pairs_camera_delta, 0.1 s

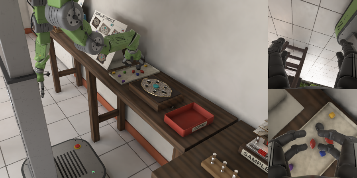R 1 -154 1461, 5 43 90, 99 11 -11, 23, tips 18 -20 131, 18 19 131, -18 20 131, -18 -20 131. L -678 11 1613, -36 85 39, 72 52 -46, 126, tips 18 74 147, 18 -74 147, -18 -74 147, -18 74 147. Base. Camera 1478, 3 -85 -53

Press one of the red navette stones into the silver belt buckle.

R: position x=+2 y=+0 z=+2 rotation rx=-0.2 ry=+3.1 rz=+2.1 thumb thumb_x=+0 thumb_y=+0 thumb_z=-1 index index_x=+0 index_y=+0 index_z=+0 middle middle_x=+0 middle_y=+0 middle_z=+0 ring ring_x=+0 ring_y=+1 ring_z=+0 | L: position x=+0 y=+0 z=+0 ring ring_x=+0 ring_y=+0 ring_z=+0
